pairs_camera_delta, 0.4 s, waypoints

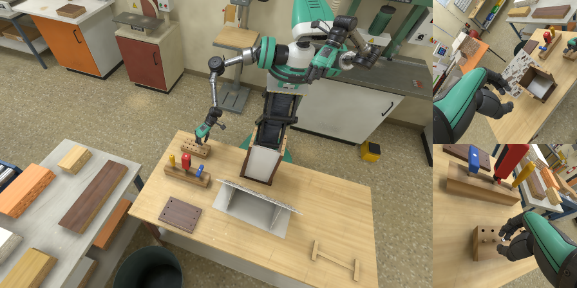R -84 -12 1389, -2 59 81, -80 47 -37, 15, tips 15 32 125, 24 62 125, 6 62 125, -10 41 66, -22 39 59. L 405 -279 933, 3 60 80, 66 -61 43, 22, tips 15 -28 124, 24 -66 126, 7 -65 125, -10 -40 66, -21 -39 59. Base. Camera 1209, 3 -60 -80

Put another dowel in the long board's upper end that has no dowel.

R: position x=-10 y=+32 z=+31 rotation rx=-1.0 ry=-0.4 rz=+0.3 grip=+1 thumb thumb_x=+0 thumb_y=+0 thumb_z=+0 index index_x=+0 index_y=+0 index_z=+0 middle middle_x=+0 middle_y=+0 middle_z=+0 ring ring_x=+0 ring_y=+0 ring_z=+0 little little_x=+0 little_y=+0 little_z=+0 | L: position x=+0 y=+0 z=+0 thumb thumb_x=+0 thumb_y=+0 thumb_z=+0 index index_x=+0 index_y=-1 index_z=+0 little little_x=-1 little_y=+0 little_z=+0 | base forward=+0 left=+0 turn_left=+0.0
